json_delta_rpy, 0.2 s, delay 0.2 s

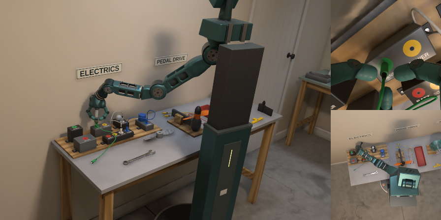R 435 472 897, 1 2 -100, -83 -55 -2, 26, tips 0 -21 137, 18 10 137, -19 11 137. Base. Camera -1202 1118 1773, 76 -51 -41, -52 -85 9

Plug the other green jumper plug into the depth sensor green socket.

{"arm": {"position": {"x": -9.0, "y": 0.6, "z": 30.8}, "rotation": {"roll": 3.8, "pitch": -1.4, "yaw": -6.5}, "grip": 0.17, "middle": {"middle_x": 2.4, "middle_y": -0.6, "middle_z": -0.5}}}
